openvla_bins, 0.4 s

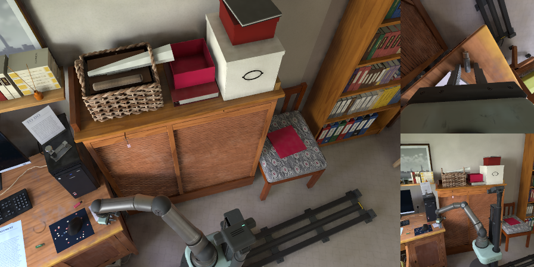R -533 504 1834, 2 54 84, -10 84 -53, 31. Base. Camera 2602, -2 -54 -84

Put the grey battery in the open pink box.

128 128 128 128 128 128 0 128 128 128
